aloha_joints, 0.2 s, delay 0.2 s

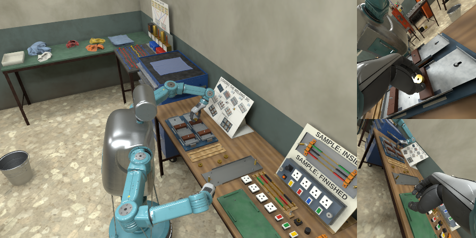R joints 100 106 -74 105 137 -72 -58, 392 -437 192, 15 21 -97, 55 79 26, 22, tips 15 29 124, 22 65 125, 4 65 125. L joints 112 45 -113 60 127 -110 -142, 499 376 64, -2 0 -100, 91 41 -2, 23, tips 16 -27 124, 24 -65 126, 6 -65 126. Torso joints 202. Base. Camera 173 -1203 1198, 10 81 -57, 99 -15 -4
[1.950, 0.789, -1.970, 1.043, 2.211, -1.920, -2.474, 0.24, 0.016, -0.027, 0.124, 0.024, -0.065, 0.126, 0.006, -0.065, 0.126, 1.744, 1.845, -1.287, 1.825, 2.397, -1.265, -1.009, 0.23, 0.015, 0.029, 0.124, 0.022, 0.065, 0.125, 0.004, 0.065, 0.125, 0.202, 0.000, 0.000, 0.000]

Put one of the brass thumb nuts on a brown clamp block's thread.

[1.998, 1.109, -1.940, 1.306, 2.378, -1.456, -1.680, 0.33, 0.016, -0.023, 0.124, 0.023, -0.070, 0.126, 0.007, -0.070, 0.126, 1.746, 1.846, -1.283, 1.826, 2.397, -1.268, -1.006, 0.23, 0.015, 0.029, 0.124, 0.022, 0.066, 0.125, 0.004, 0.065, 0.125, 0.201, 0.000, 0.000, 0.000]
